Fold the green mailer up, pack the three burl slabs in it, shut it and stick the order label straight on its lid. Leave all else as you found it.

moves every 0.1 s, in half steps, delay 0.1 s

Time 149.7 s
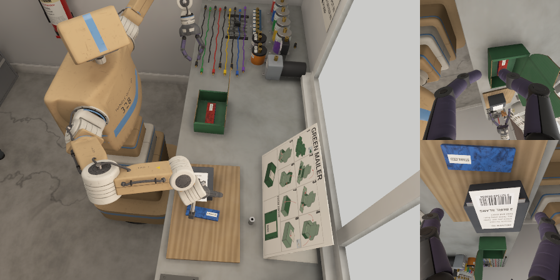C557 R497747353507592538402500518126t500421643i500578644e436675333 L488730512516588456598479494026t500521646i500479646e445678587

R510508433
R503500476
hold
hold
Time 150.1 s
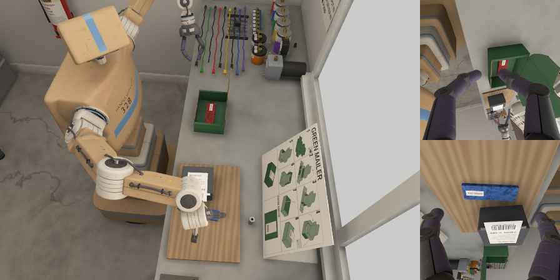C557 R499749339507592538402500518126t500421643i500578644e442676336 L489730512516588456598479494026t500521646i500479646e445678587

R500520509
R501544515
R501556518e507546483
R500552516
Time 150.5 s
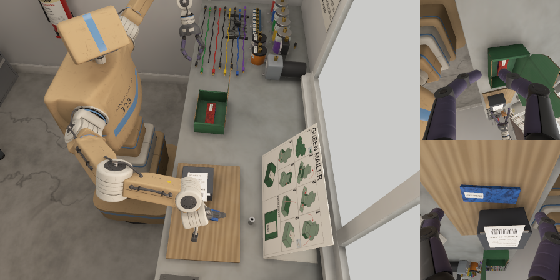C557 R500754340507593537402500518126t500421643i500578644e441679335 L488730512516588456598479494026t500521646i500479646e445678587

R500552516
R500550516
R499538510
R497528504e508530498
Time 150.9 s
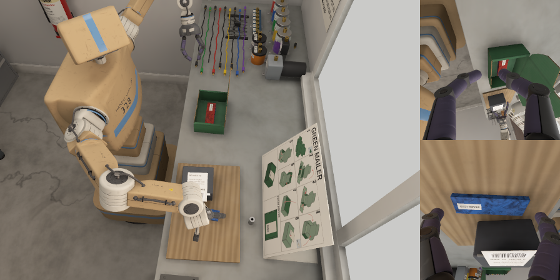C557 R500765344507593537402500518126t500421643i500578644e442687332 L488730512516588456598479494026t500521646i500479646e445678587

R496514502e506520499
hold
hold
Rt500508503i500495503
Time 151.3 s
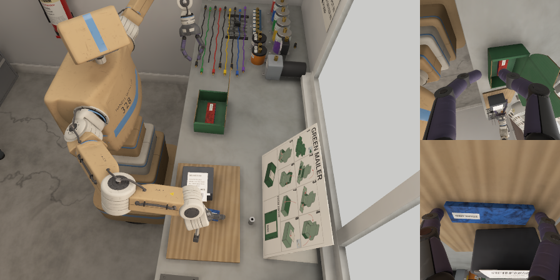C557 R500769344507593537402500518126t500421643i500578644e442690331 L488729512516588456598479494026t500521646i500479646e445677587

R498498501t500515503i500489503
Ri500489502
Rt500509501i500490501
Rt500510501i500486501
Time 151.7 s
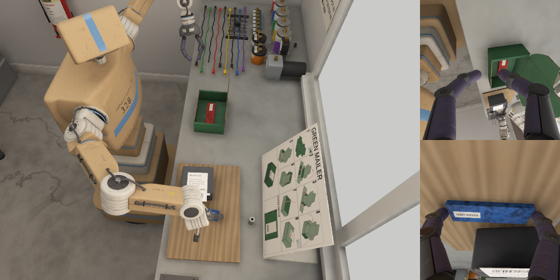C557 R500769344508593537402501518124t500431645i500571646e442690331 L488730512516588456598479494026t500521646i500479646e445677587

Rt500504502i500494502
Rt500507504i500485505
Rt500513505i500476506
Rt500515504i500473505
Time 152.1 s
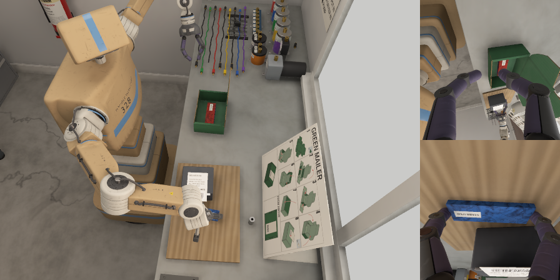C557 R500769344507593537402501518120t500432647i500569646e442690331 L488730512516588456598479494026t500521646i500479646e445677587

Rt500516503
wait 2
R495488496
R495470487
R496448475
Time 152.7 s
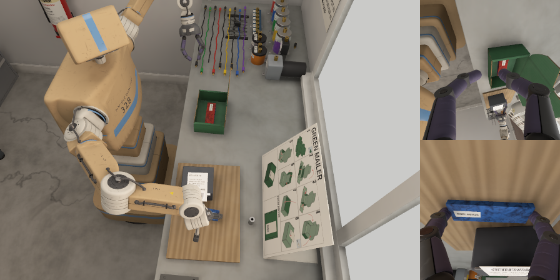C557 R500768344507593537402500518119t500432647i500568647e442690331 L488730512516588456598479494026t500521646i500479646e445678587

R494438467
R495430469
R497424477
R499418494498502501500
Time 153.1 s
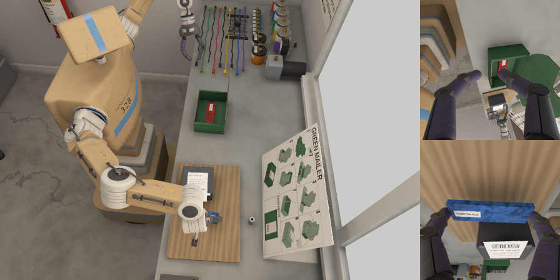C557 R499757337507592537402500518119t500432647i500568647e443684334 L488729512516588456598479494026t500521646i500479646e445677587

R498418513498506501500
R496434543501518502500
R495450571501530502500e447478469
R497472588500540500500e435490456
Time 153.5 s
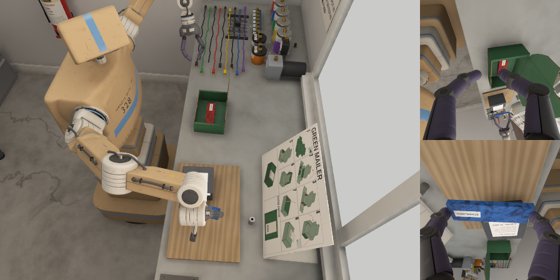C557 R500740341510593536404500527119t500432647i500568647e440675336 L489730512516588456598480494026t500521646i500479646e445678587

R499486598500544500500e451504463
R502494601502546499500e475516475
R501496604502548499500e492512489
R501498602502548499500
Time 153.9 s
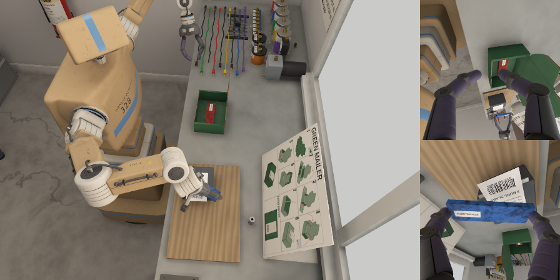C557 R501738361521593531417500556119t500432647i500568647e432676330 L488729512516588456598479494026t500521646i500479646e445678587

R500498600502548499500
R501496602502548499500
R501496602503548501500
R501498602503548501500
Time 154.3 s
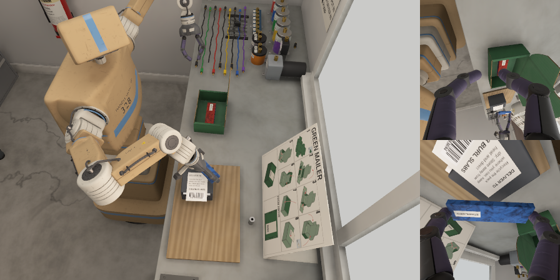C557 R502738381530593522440501580119t500432647i500568647e438673335 L488730512516588456598479494026t500521646i500479646e445678587

R501498602503546501500e555466573
R501496599502546499500e554462587
R501494599502548499500e549456603
R500496600503548501500e542458616
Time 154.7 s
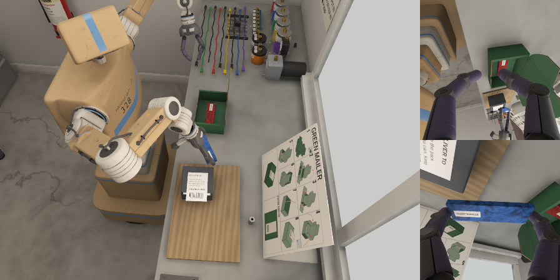C557 R503738399535593512466501594119t500432647i500568647e447668348 L489730512516588456598479494026t500521646i500479646e445677587

R500496598503546501500e533464625
R502498597500546500500e522468634
R502498592500544500500e515480633
R499496557502528499500
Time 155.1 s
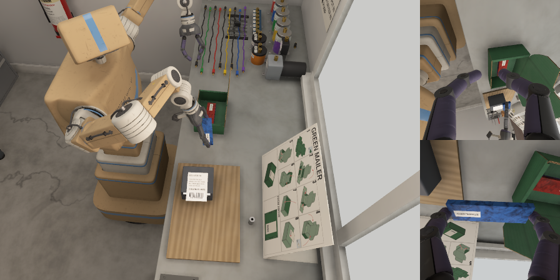C557 R504738422537593498503501600119t500432647i500568647e454658380 L488730513516588456598479494026t500521646i500479646e445677587

hold
R496498497
R497498495
hold
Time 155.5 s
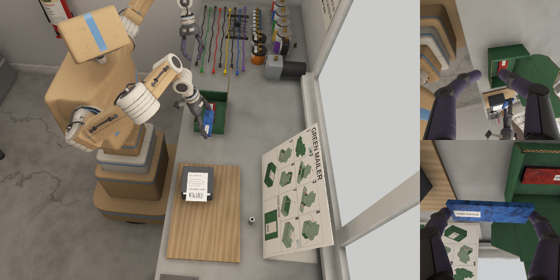C557 R504737427537593496512500599119t500432647i500568647e455658384 L488730512516588456598479494026t500521646i500479646e445677587

hold
hold
R498496496
hold
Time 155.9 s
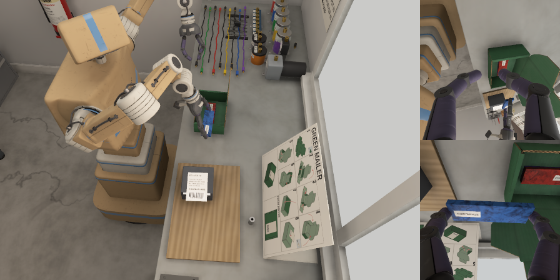C557 R504737427537593496511500599119t500432647i500568647e455658384 L488730513516588456598479494026t500521646i500479646e445678587

hold
hold
B499503500
B497512500
B494526501
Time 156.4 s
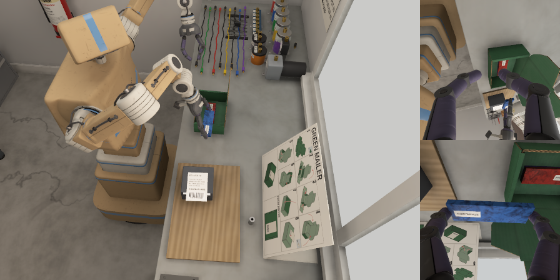C557 R504737428537593496511500599119t500432647i500568647e454658385 L488730513516588456598480494026t500521646i500479646e444678589

B491538502
Ri500473504 B488547503
B487551503
B487550502
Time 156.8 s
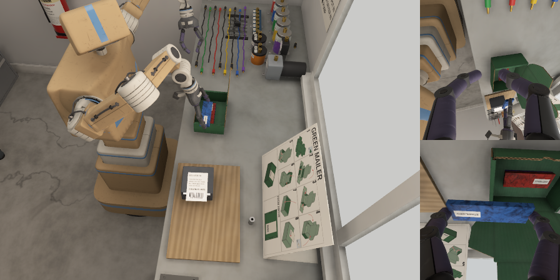C557 R502737442537593496511500599119t500432647i500568647e453658399 L486730528516588456598479494026t500521646i500479646e442678602

B488547502
B490538502
B494525502
B497511501
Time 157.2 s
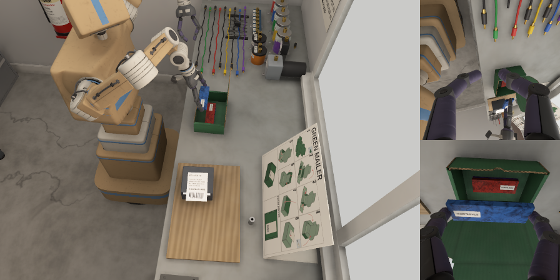C557 R499737464537593496510500599119t500432647i500568647e450658420 L482730550516588456598479495026t500521646i500479646e438677623

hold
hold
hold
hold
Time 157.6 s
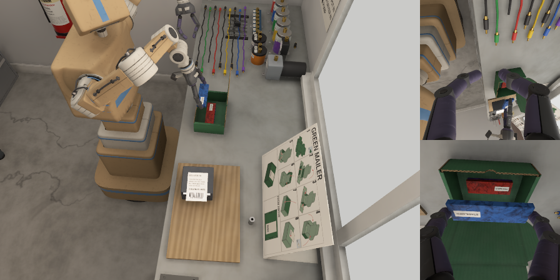C557 R498737465537593497510499599119t500432647i500568647e450658420 L482729550516588456598479495026t500521646i500479646e438677624

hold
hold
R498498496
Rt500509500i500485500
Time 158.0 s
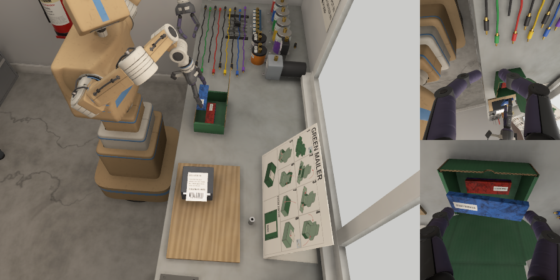C557 R498737465537593496510500599095t500442649i500553650e450658421 L482730551516588456598479495026t500521646i500479646e437678624

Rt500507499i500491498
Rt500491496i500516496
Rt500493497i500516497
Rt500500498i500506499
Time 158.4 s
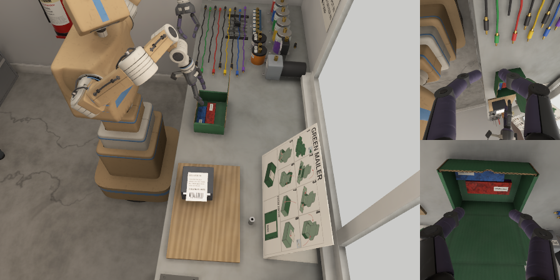C557 R499737465537593496510500599074t500450649i500540649e450658421 L482730551516588456598479495026t500521646i500479646e437678624

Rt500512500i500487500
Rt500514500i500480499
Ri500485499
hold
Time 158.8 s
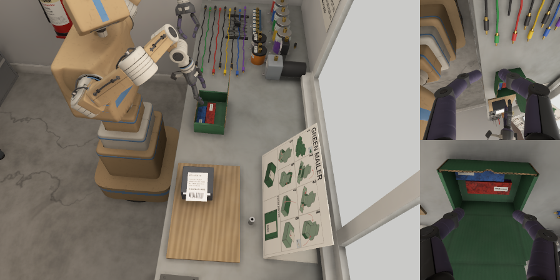C557 R498737465537593496510500599064t500456647i500537647e450658421 L482730550516588456598479495026t500521646i500479646e437678624

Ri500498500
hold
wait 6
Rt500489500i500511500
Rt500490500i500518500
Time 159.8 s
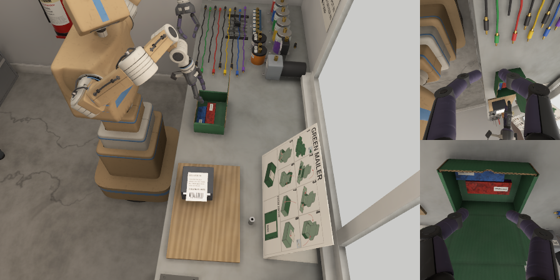C557 R498737465537593496510500599058t500458647i500533647e450658421 L482730550516588456598479495026t500521646i500479646e437678624

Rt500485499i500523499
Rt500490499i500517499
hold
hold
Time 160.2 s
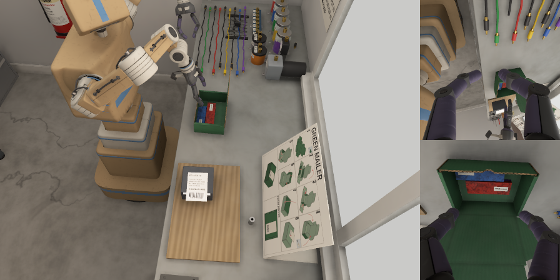C557 R498737465537593496510500599098t500442646i500557647e450658421 L482730551516588456598479495026t500521646i500479646e437678624

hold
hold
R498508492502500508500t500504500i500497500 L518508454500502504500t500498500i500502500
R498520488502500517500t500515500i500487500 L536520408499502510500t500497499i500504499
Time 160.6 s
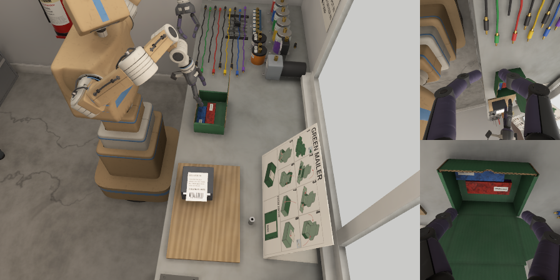C557 R498737465537593497510500600100t500441646i500558646e450658421 L482730550516588456598480495025t500521646i500479646e437678624

R500528484502500521500t500514500 L547528381499504512500t500499500i500501500
R499528485502500521500t500509500i500487500 L547528381497504511500t500496499i500506498
R496524488502500520500t500503500i500488500 L545526385497502511500t500500501i500499501e580492400
R496524488502500520500t500502500i500495500 L544526388497502511500e571498396
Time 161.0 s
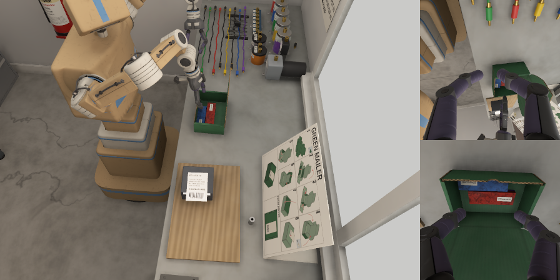C557 R498744462521598498510500599071t500455646i500542646e453663420 L493736524506589455599490493018t500518645i500483646e458673603

R498528488502500520500t500504500i500495500 L546528384497502511500
R498534488502500517500t500507500i500496500 L546528384497502511500t500501500i500499500
R497544490501500511500t500500501i500495500 L544530388498502508500
R496554493501500506500t500505500i500487499 L539536395497502506500
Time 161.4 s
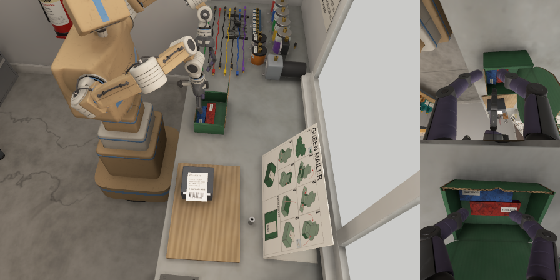C557 R498750460510600499510500599061t500460646i500537646e456667420 L501742504498589454600497491022t500519646i500481647e468674585

R494558494500500504500t500502500i500497500 L526548418497502504500
R495558496t500510499i500491499 L515558440
R496548497t500502500i500506501 L505550468
R497534499 L501532488
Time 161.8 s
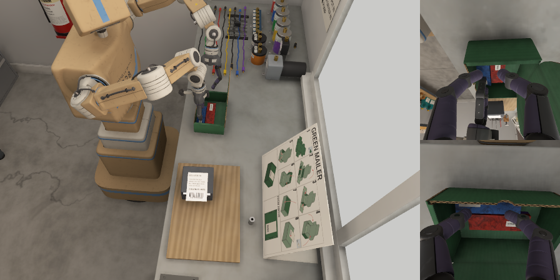C557 R498764459507600499510500599047t500466646i500529646e461676419 L506754488495589454599500489022t500520646i500481646e474682565

R498516501 L497516499
Ri500503500
hold
R497498499
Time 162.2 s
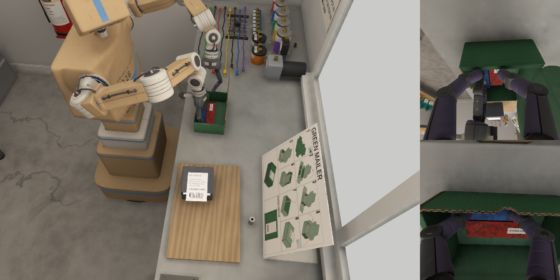C557 R498766459507600499510500599055t500464646i500536647e461677419 L506755487496588453599499490022t500519646i500481646e475683565

R497498499 Li500500501
hold
R500502500
R498508501 Lt500501501
R497508499
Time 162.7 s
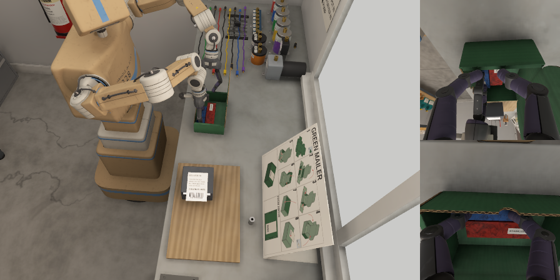C557 R498767459507600500510500599056t500464646i500536646e461677419 L506755487496588453599499490022t500519646i500481646e475683565

hold
R497506499
R497504499 Li500499501
R502502504
R507502505
R512502509
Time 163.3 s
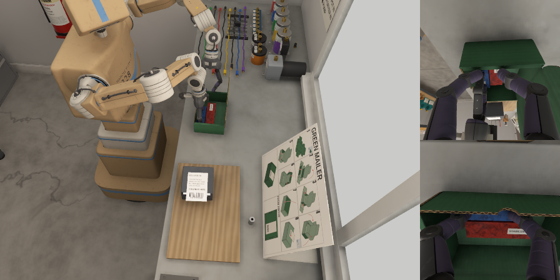C557 R498767460507600500510500599056t500463646i500535646e461678419 L506755487496588453599499490022t500519646i500481646e475683565

R516502512
R517502514i500502501
R517502514
R514502513i500503501
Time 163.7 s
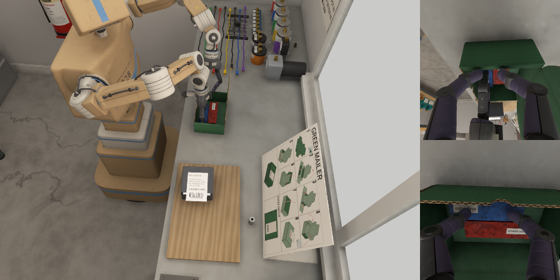C557 R501767462507600499510500599055t500462646i500534646e462679423 L506755487496588453599499490022t500519646i500481646e475683565

R510502510t500502500i500504501 Lt500502500
R506502506
Ri500505501
hold
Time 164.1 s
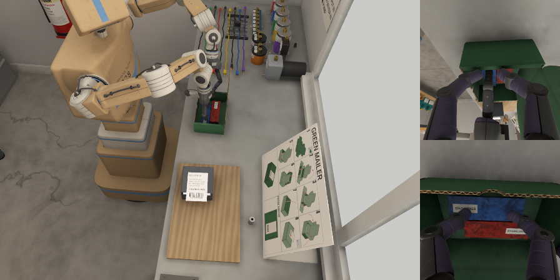C557 R503766464507600499510500599054t500463646i500534646e462679427 L506755487496588453599499490022t500520646i500482646e475683565

Ri500506501 Lt500501501i500498502
R498498501t500506500i500497501
R498478501i500496500 L496504502
R497452499t500510500i500489500 L497496504
R494422494499494498500t500503500i500498500 L496470514i500497501
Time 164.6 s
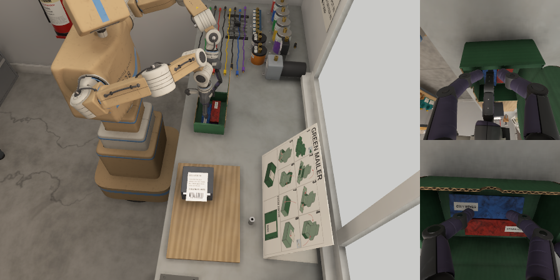C557 R504764464507600500510500599047t500468646i500532647e462679427 L506755488495588453599500490022t500520646i500482647e475683565

R492406486502484495500t500507499i500490498 L496438527497500499500
R490410473503460489500t500505500i500495500 L505416547488498499500t500499499i500500499
R491430462503440485500t500505500 L515416562479496502500
R494446455504428482500t500501500i500500501e463462420 L526418573472494504500
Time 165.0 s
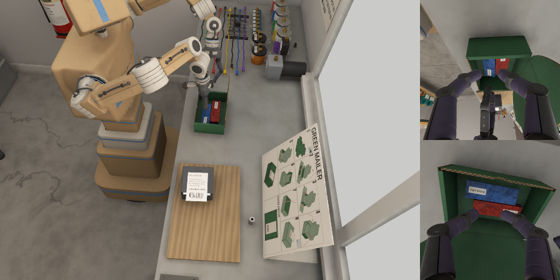C557 R503745459514599504485498599030t500476646i500523646e455666417 L508740496496584447600499491023t500520646i500480647e472678576

R495454453506424481500t500506498i500491497e461470414 L529418575470494503500
R495458453506426481500t500501500i500499500 L540420569469494501500i500501500
R499458453505426479500t500505499i500493498 L550424564467494502500
R505462450505424479500t500499501i500502501 L565428553467494502500
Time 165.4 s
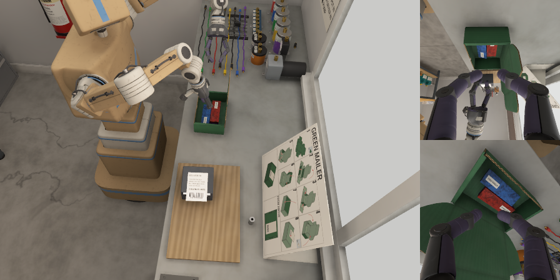C557 R502737451522596516442500581024t500479645i500519646e448661404 L515726509497573431600499495022t500519646i500481647e468678589

R511464449505424479500 L575432546467494502500
R519468447505424479500 L580432539469494501500
R524470448506426481500 L574440533471494502500
R530472445505426479500 L547460520482494501500
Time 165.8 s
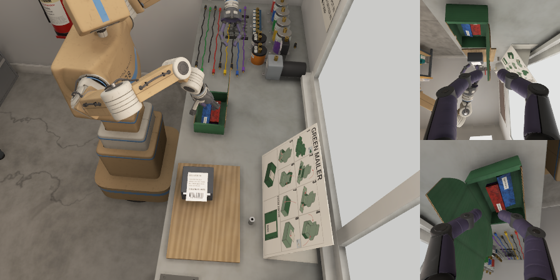C557 R506731441523592532409509540025t500479646i500520646e441662390 L531711518499555416600500499022t500519646i500481647e469679588

R530476450505430479500
R518482470504454486500 L498496501
R505492488
R497498499499496498500
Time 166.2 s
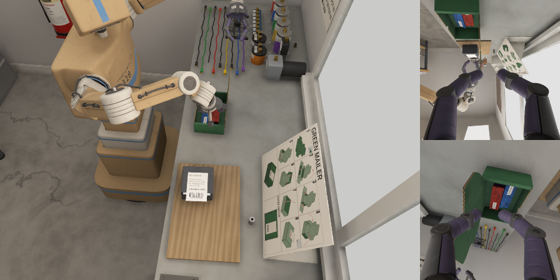C557 R511726433518588543402519502025t500479646i500521646e440663387 L536708519501550414600501501022t500519646i500481647e471680583

hold
hold
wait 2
R497498504
R497500504
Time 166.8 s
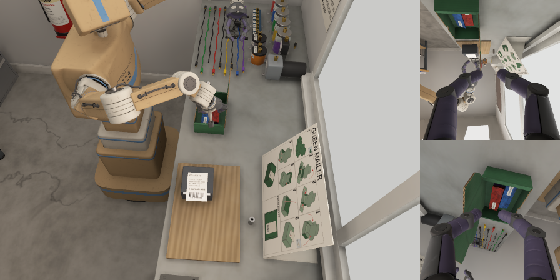C557 R511727433518589543402519501025t500479646i500521646e440663387 L536708519501551414600501502022t500519646i500481647e471680583

hold
R496498502
hold
hold
B498497495
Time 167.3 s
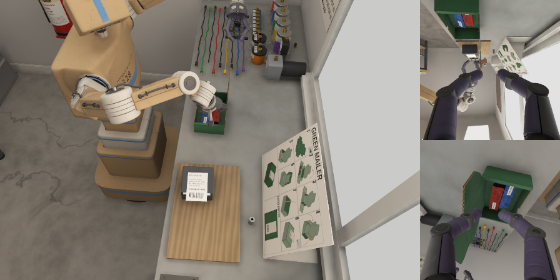C557 R511727433518589543402519501025t500479646i500521646e440663387 L536708519501551414600501502022t500519646i500481647e471680583

B492491481
B485484466
L489494492 B481480458
B484482464
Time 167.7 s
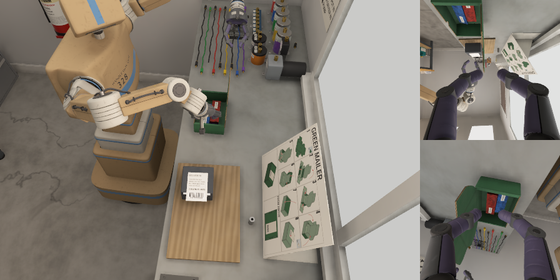C557 R502727422521589541402519508025t500479646i500521646e431663382 L533708506495550414600501495022t500519646i500481647e472680576

B491490480
R504500507 L502504508498500501500
hold
hold
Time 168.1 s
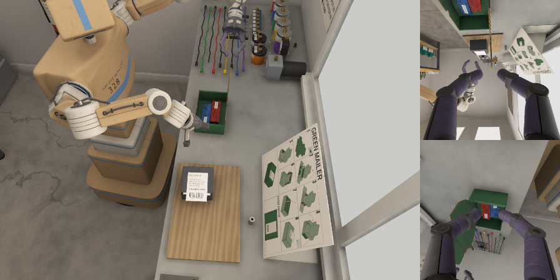C557 R494727413523589540403519513025t500479646i500521646e419663375 L529708495491550414599501490022t500519646i500481647e473680566

hold
hold
hold
hold
